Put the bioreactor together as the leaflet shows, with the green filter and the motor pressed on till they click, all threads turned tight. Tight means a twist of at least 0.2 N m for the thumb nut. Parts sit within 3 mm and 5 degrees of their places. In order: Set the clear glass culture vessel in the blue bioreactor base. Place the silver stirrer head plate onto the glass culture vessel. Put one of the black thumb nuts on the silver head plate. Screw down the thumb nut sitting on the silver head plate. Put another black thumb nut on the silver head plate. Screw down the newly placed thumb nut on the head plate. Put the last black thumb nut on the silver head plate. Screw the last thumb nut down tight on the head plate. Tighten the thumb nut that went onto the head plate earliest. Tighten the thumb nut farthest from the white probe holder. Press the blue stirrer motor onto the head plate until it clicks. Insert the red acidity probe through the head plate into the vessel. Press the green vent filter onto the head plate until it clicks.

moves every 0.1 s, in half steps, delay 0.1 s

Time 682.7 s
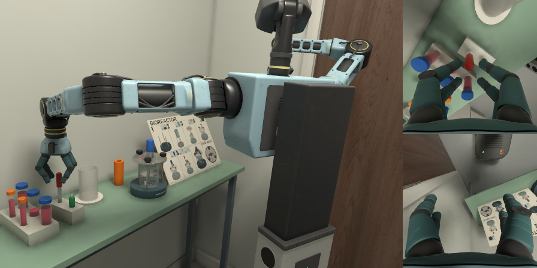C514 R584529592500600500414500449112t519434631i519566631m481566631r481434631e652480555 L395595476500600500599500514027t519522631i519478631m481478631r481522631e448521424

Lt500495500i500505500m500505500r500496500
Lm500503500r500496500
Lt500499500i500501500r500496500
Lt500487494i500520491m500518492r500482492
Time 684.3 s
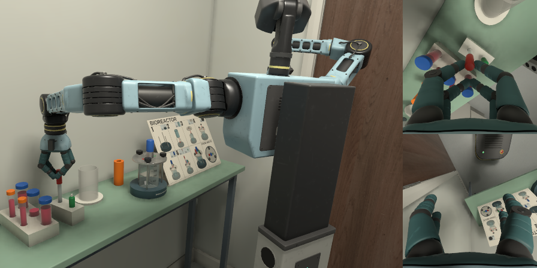C514 R584529592500600500414500449112t519434631i519566631m481566631r481434631e652480555 L395591476500600500599500514010t519513630i519486631m481495627r481506627e449520424

L502388498500506500500t500485493i500525487m500514492r500486492
L504374501500510500500
L507378505500514500500
L515390510500518500500
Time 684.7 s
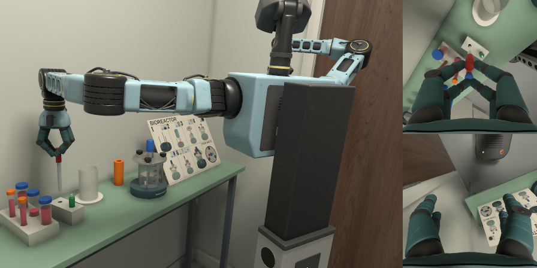C514 R585529592500600500414500449112t519434631i519566631m481566631r481434631e651480555 L395571476500600500600500510010t519513630i519486631m481495627r481506627e450518422

L527408522500522500500
L540422532498522500500
L554440546498524500500
L567454557500524498500
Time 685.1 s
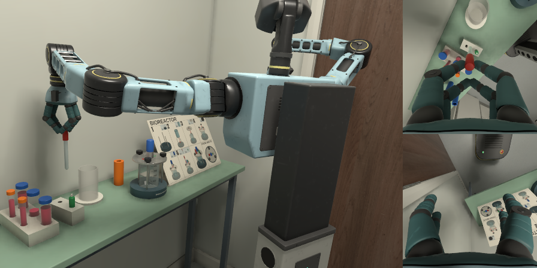C514 R584529592500600500414500449112t519434631i519566631m481566631r481434631e651480555 L399555480499600500600501497010t519513630i519486631m481495627r481506627e449518424

L581472571500528498500
L592484581500530498500
L599492588500532500500
L605498591500534498500
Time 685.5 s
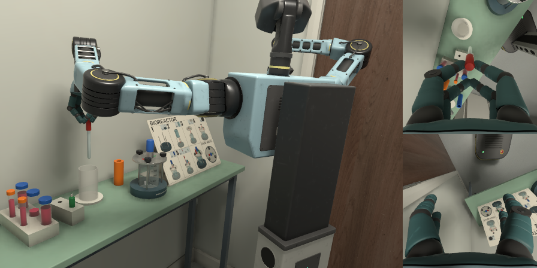C514 R585529592500600500414500449112t519434631i519566631m481566631r481434631e651480555 L414550494499600500598501479010t519513630i519486631m481495627r481506627e447518427

L607500591500534498500
Re500500500 L607500591500534498500e475506567
L605500591500532498500
L601500588500530498500
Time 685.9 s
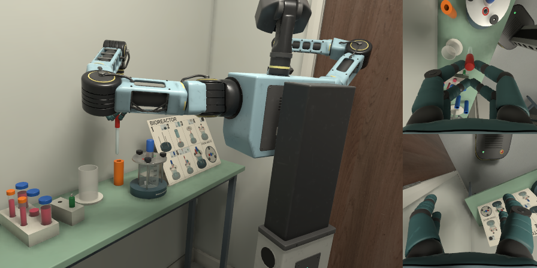C514 R585529592500600500414500449112t519434631i519566631m481566631r481434631e652480554 L432550510499600499591501459010t519513630i519486631m481495627r481506627e442520437

L589502576502522498500
L573506560502514498500
L551516541
L531526524
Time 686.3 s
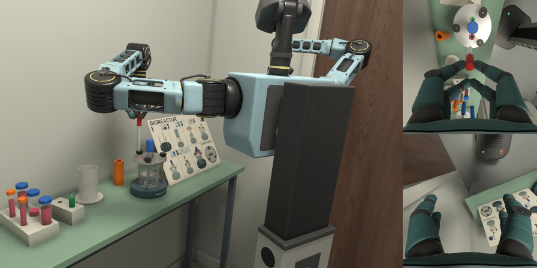C514 R585529592500600500414500449112t519434631i519566631m481566631r481434631e652480554 L447550524499600500585501448010t519513630i519486631m481495627r481506627e439521451

L515532510
L508530503
L502522498
L502514498500502500500
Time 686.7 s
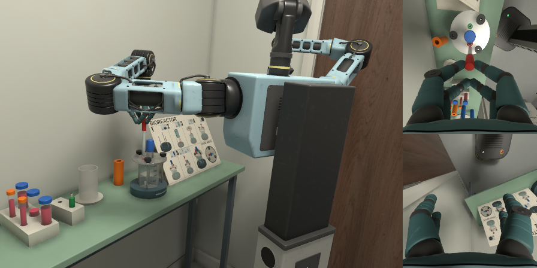C514 R585529592500600500414500449112t519434631i519566631m481566631r481434631e652480554 L450556526500600500585500448010t519513630i519486631m481495627r481506627e439523454

L500508498
hold
Li500526486
hold
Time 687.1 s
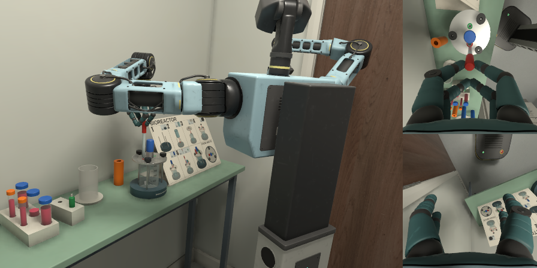C514 R585529592500600500414500449112t519434631i519566631m481566631r481434631e652480554 L450557526500600500585500447010t519513630i519486631m481495627r481506627e439523454

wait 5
L502500498
L504500503
L507502507
L507502509
L509502511
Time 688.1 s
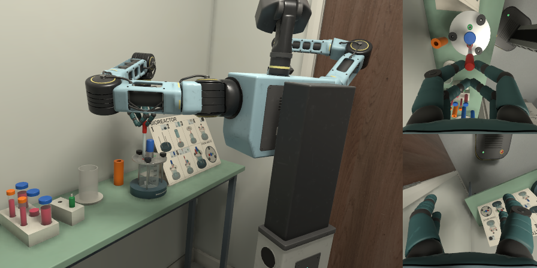C514 R585529592500600500414500449112t519434631i519566631m481566631r481434631e652480554 L450558527500600500585500447010t519513630i519486631m481495627r481506627e439523454

L507504507
L504506503
L502508498
L500508498
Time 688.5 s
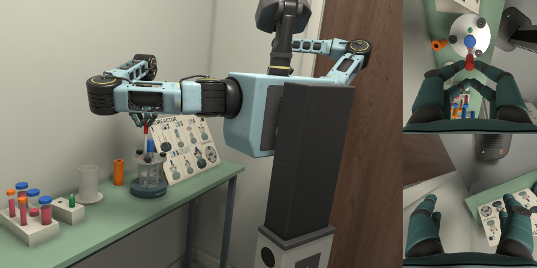C514 R585529592500600500414500449112t519434631i519566631m481566631r481434631e652480554 L451559529500600500585500447010t519513630i519486631m481495627r481506627e439524456

L500510498
L500510498
L502510498
L502510498
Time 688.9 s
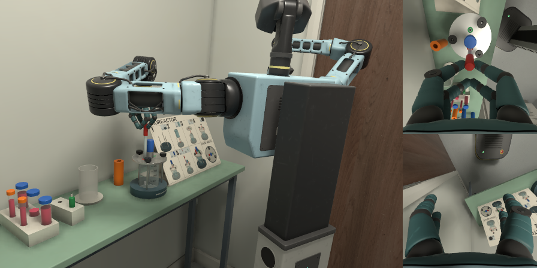C514 R585529592500600500414500449112t519434631i519566631m481566631r481434631e652480554 L451561529500600500585500447010t519513630i519486631m481495627r481506627e439524456

L502510498
L500510498
hold
hold
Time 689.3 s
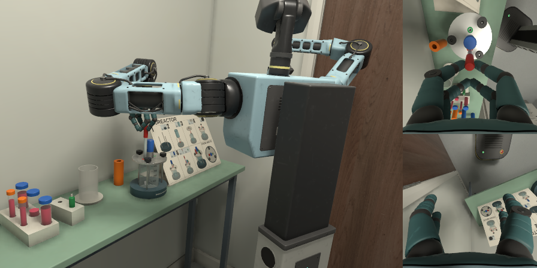C514 R585529592500600500414500449112t519434631i519566631m481566631r481434631e652480554 L451563529500600500585500447010t519513630i519486631m481495627r481506627e439525455

hold
L502500498
L502504498
L502518498
L503536496
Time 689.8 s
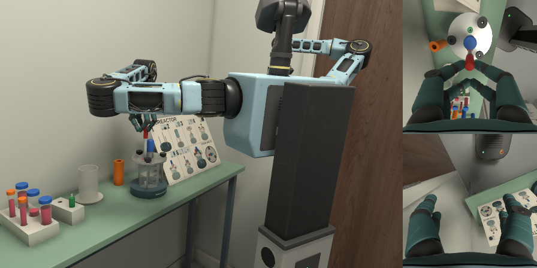C514 R585529592500600500414500449112t519434631i519566631m481566631r481434631e652480554 L451564529500600500585500447010t519513630i519486631m481495627r481506627e439525455

L503556496
L502570498
L502574498
L500566498
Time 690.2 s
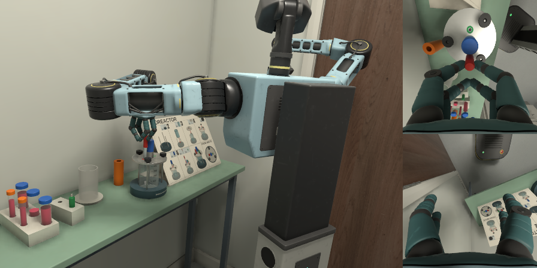C514 R585529592500600500414500449112t519434631i519566631m481566631r481434631e652480554 L451574529500600499585500447010t519513630i519486631m481495627r481506627e439527454

L500550498
L503534496
L502520498
L502512498
